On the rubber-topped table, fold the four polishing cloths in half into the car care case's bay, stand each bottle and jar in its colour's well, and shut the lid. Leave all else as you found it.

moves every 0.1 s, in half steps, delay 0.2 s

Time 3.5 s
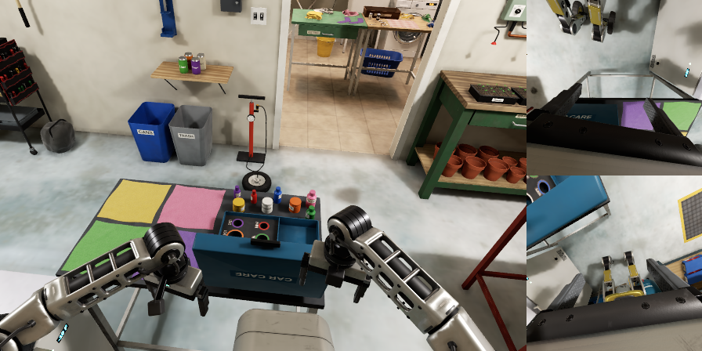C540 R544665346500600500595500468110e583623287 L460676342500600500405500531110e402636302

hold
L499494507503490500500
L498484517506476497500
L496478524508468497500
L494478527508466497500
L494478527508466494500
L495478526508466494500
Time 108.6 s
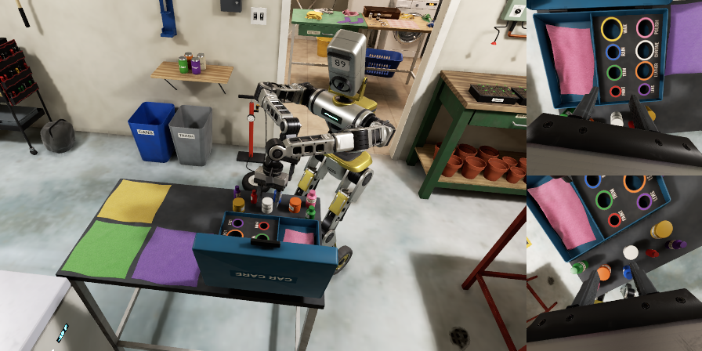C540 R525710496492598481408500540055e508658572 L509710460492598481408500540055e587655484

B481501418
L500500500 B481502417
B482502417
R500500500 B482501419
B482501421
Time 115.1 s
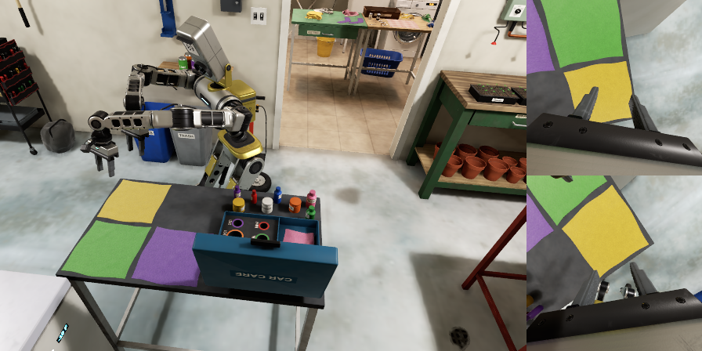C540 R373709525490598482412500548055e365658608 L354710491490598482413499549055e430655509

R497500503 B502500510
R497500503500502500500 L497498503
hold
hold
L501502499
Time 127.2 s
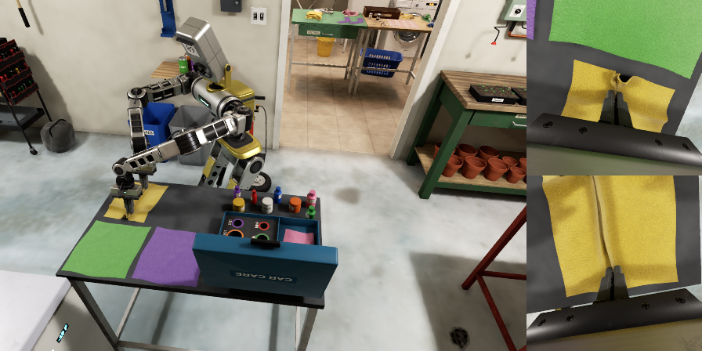C540 R372759524498598479400500509002e356685603 L368759486498598479400500509003e435676501

R500462500 L500462500
R499456499 L500458500
R500454500 L499454501
R500452500 L500452503
R500452500 L501450501
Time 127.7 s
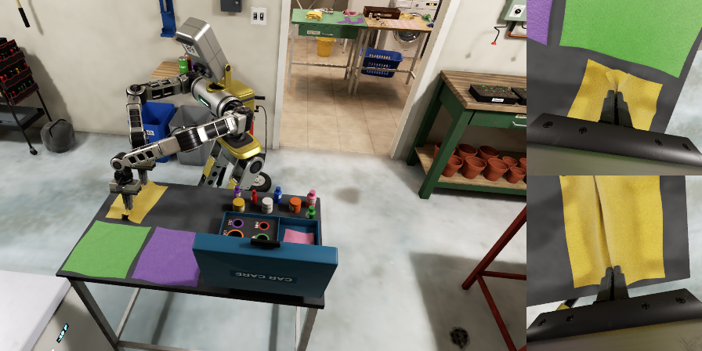C540 R373751524498598479400500509002e355681604 L368751486498598479400500509003e436671500

R499452499e501468501 L500452500
R497450500 L497452500
R496448502501502501500 L493448502501502501500
R492446503502502504500 L490444502500502503500
R490444502502502504500 L487442502502502504500
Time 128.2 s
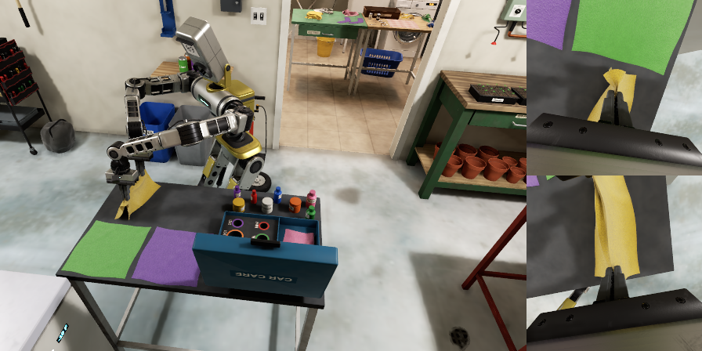C540 R372738524498598479400500509002e355673605 L368738486498598479400500509003e438665500

R487446505503504506500 L483446503503504506500
R485450505502504507500 L480452503502504507500
R482456505503504508500 L476458505502504507500
R478460506503506508500 L471460508502506510500
R472464506503508511500 L462462508502508513500
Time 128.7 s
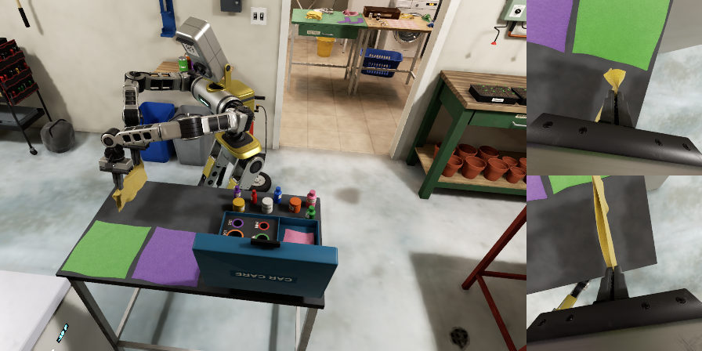C540 R369723525493598481401495512002e356665606 L364723487493598481401495512003e439659502

R466464509505508515500 L455464510503508517500
R463464510503508517500 L451466511503510517500
R461466510502510518500 L449468513503510517500
R458470510502512518500 L448470514503510517500
R462472508503510517500 L451472514502510518500
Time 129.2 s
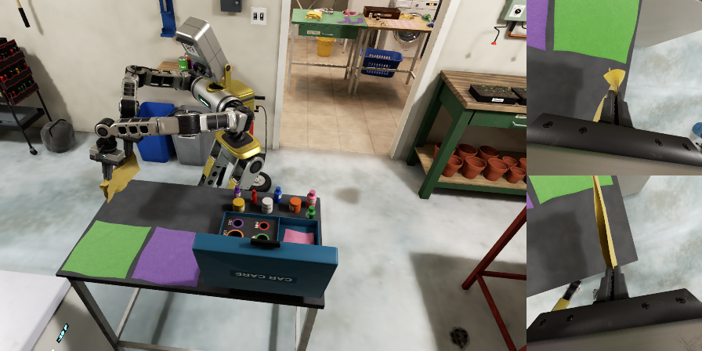C540 R362713527480597485403483518002e358659606 L353713489480597484403483519003e436658504

R466476507505508515500 L456476511503510517500
R472480506503508514500 L462480508502508516500
R478488506500506511500 L472486506500506511500
R486492503499504507500 L482492505
R493496502500502503500 L492496503500502503500
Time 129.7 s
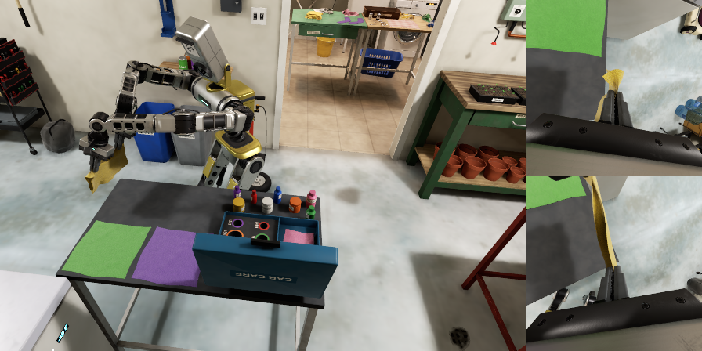C540 R352706529465593490409468526002e360654606 L341706492465593489409468526003e432659508

hold
hold
hold
hold
hold
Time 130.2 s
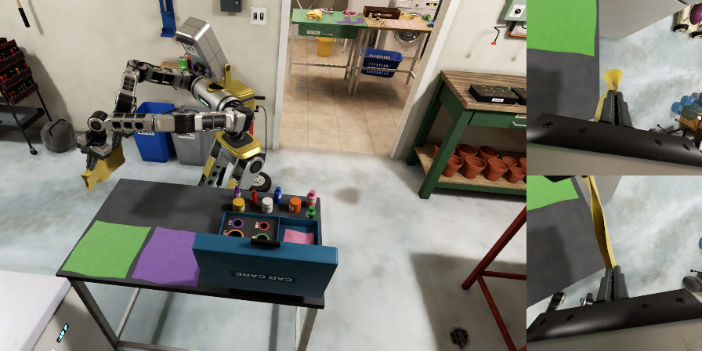C540 R350705530462592490410466528002e360653607 L339705493462592490410466528003e431659509

hold
hold
hold
hold
B500500497
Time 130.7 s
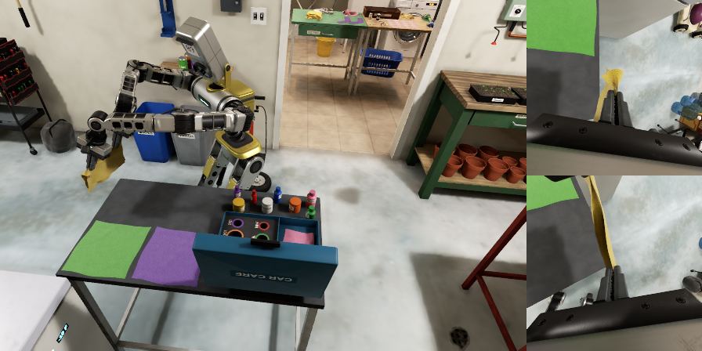C540 R350705530462592490410466528002e360653607 L339705493462592490410466528003e431659509

B498500489
B497500477
B495500465
L497500503 B494500454
R499500501 L497500503 B492500444
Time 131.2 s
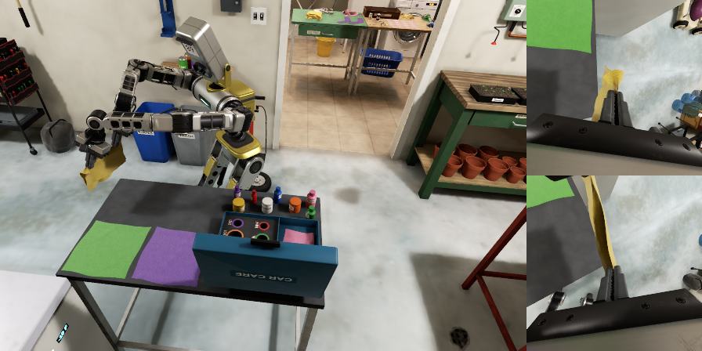C540 R348705534461592492411466531002e361653610 L336705497461592491411466531003e428659510

B491501436
R500498503 B490501429
L500500500 B490501425
R499500501 L499500501 B490501423
R499500501 B489501422
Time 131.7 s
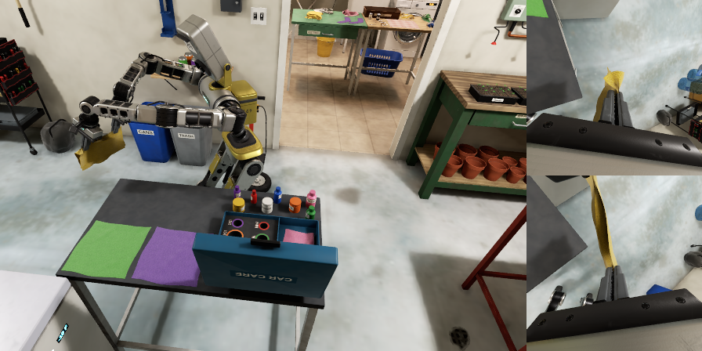C540 R338705562461592500420466549002e367653634 L318705529461592500420466549003e411660522

B489500423
B490500427
B491501433
L500500497 B492501440
B493501449
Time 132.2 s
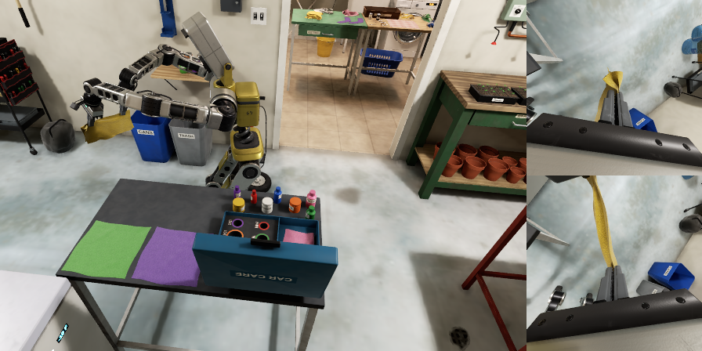C540 R335705602462592511437466570002e383653663 L306705576462592511437466570003e393660543

R501500499 B495500459
L500500497 B496500470
R500500497 B498500482
R500500497 B498500494
R498500496 L500500497 B495500500
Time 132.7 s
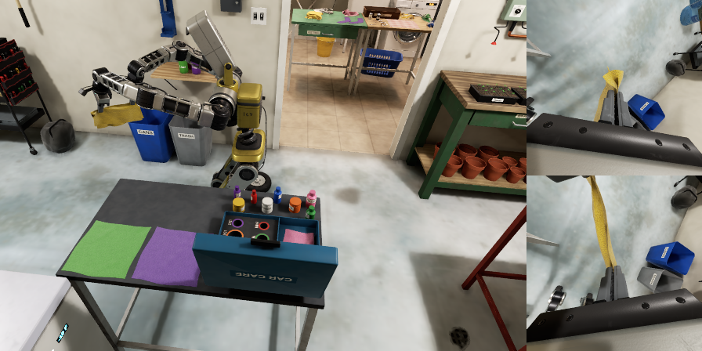C540 R338705626465592517450466580002e396653677 L306705606464592517450466580003e386659557

B489500501
B482500500
B474500500
B467500500
B461500500
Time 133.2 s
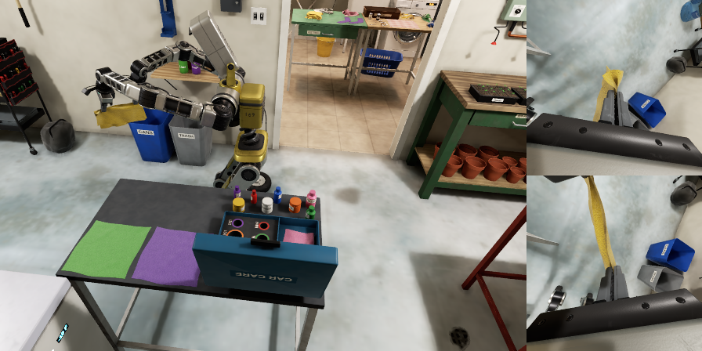C540 R343705626465592518451466580002e401653677 L310705606465592518451466580003e390659557

B455500500
B450500500
B445500500
B441500500
B437500500
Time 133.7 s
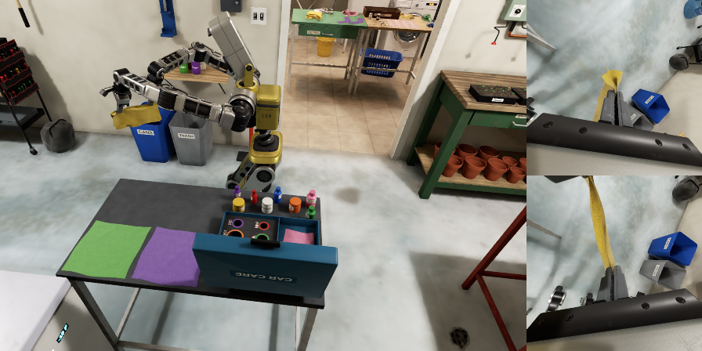C540 R364705624465592518451466580002e423653675 L332705605465592518451466580003e411659555

B433500500
B430500501
B428500501
B428500500
B427500500
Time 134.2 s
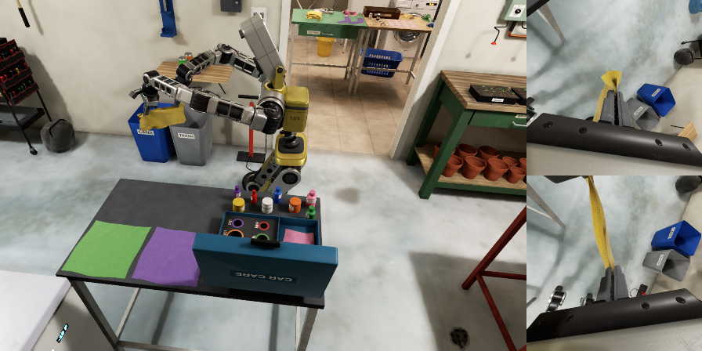C540 R399705622465592518451466580002e458653672 L366705602465592518451466580003e446659552

B427500500
B428500500
B429500500
B432500501
B435500501
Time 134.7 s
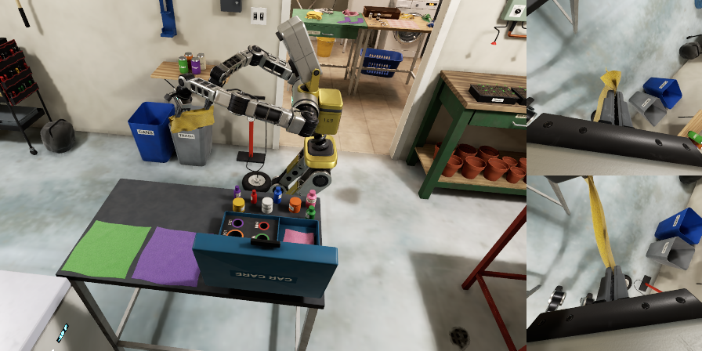C540 R438704618465592518451466580002e497653669 L406705598464592518451466580003e485659549

B438500500
B442500500
B447500500
B452500500
B458500500
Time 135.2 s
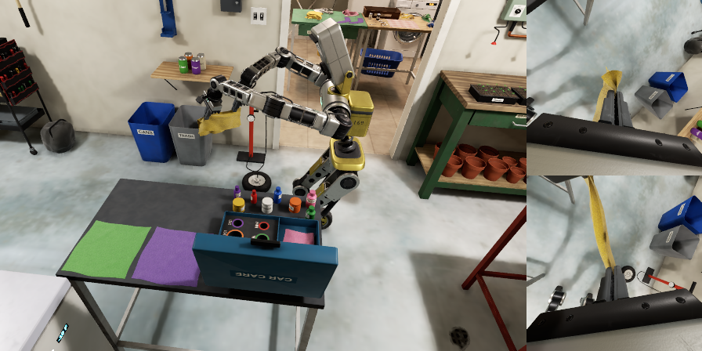C540 R473704615465592518451466580002e531653666 L440705595464592518451466580003e520659546

B464500500
B470500500
B477500500
B484500501
B492500500
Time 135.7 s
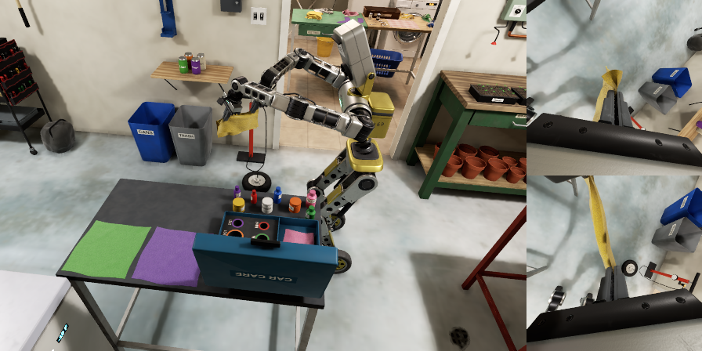C540 R495704614465592518451466580002e553653665 L462705594464592518451466580003e541659544

hold
hold
hold
hold
hold
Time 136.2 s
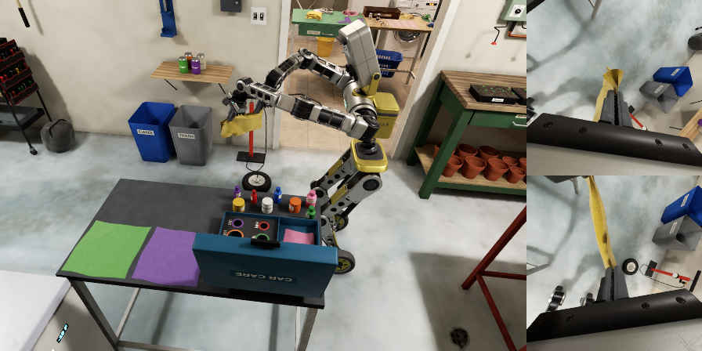C540 R499705613465592518451466580002e557653664 L466705593464592518451466580003e546659544

hold
hold
B500500504
B500500512
B500500522
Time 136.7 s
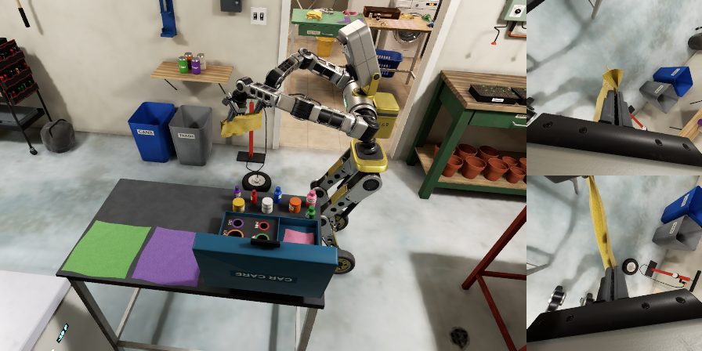C540 R499705613465592518451466580002e557653664 L466705593465592518451466580003e546659544

L500500497 B500500531
R500500497 B500500540
L500500497 B500500549
B500500556
B500500562
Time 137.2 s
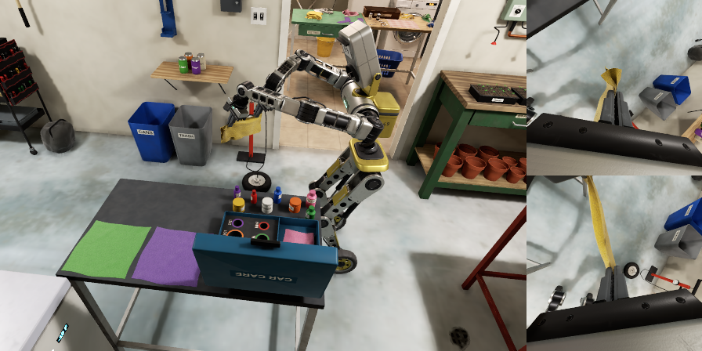C540 R498705601463592515444466575002e551653657 L467705578463592514444466575003e551659536

L501500499 B500500568
R501500499 B500500574
B500500577
L500498497500498500500 B500500580
B500500581
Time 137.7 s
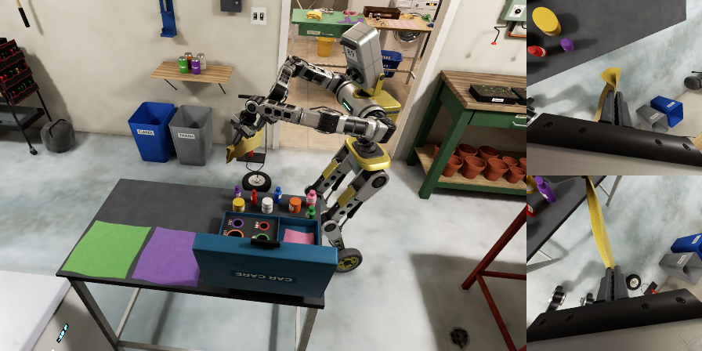C540 R502705568461592506428466560002e540653635 L477705539461592505428466560003e569659518

B500500582
B500500582
B500500580
B500500577
B500500573
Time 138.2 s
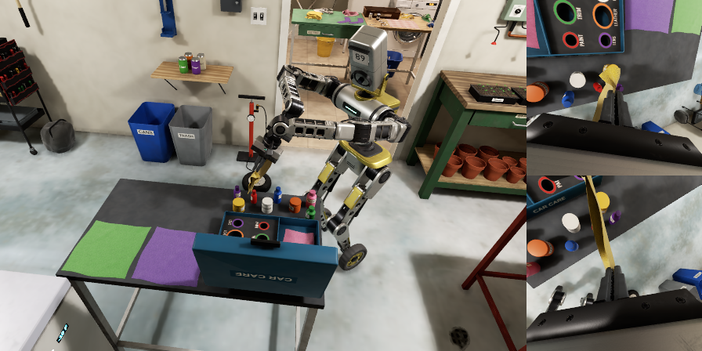C540 R517705530461592494413466535002e534653606 L503705494461592493413466535003e597659502

L500500503 B500500568
B500500562
L499500501 B500500555
B500500547
B500500539
